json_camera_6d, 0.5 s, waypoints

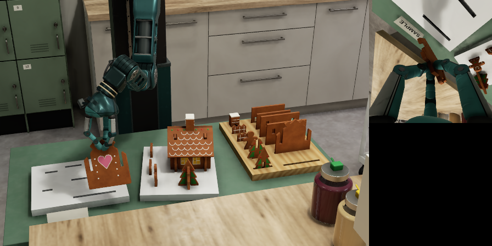R -246 68 1620, -2 98 17, 93 -5 37, 3, tips 0 -8 149, 13 8 152, -6 3 152. Base. Camera 1030, -1 -88 -47
{"arm": {"position": [-0.246, 0.068, 1.620], "rotation": [-0.372, -0.168, 0.913, 0.928, -0.049, 0.370], "gripper": 0.003, "thumb": [0.000, -0.008, 0.149], "index": [0.013, 0.008, 0.152], "middle": [-0.006, 0.003, 0.152]}, "base": [0.000, 0.000, 0.000]}

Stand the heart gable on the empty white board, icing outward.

{"arm": {"position": [-0.282, 0.106, 1.643], "rotation": [-0.650, -0.499, 0.573, 0.720, -0.162, 0.675], "gripper": 0.000, "thumb": [0.000, -0.002, 0.146], "index": [-0.004, -0.002, 0.142], "middle": [0.009, -0.005, 0.141]}, "base": [0.000, 0.000, -0.001]}
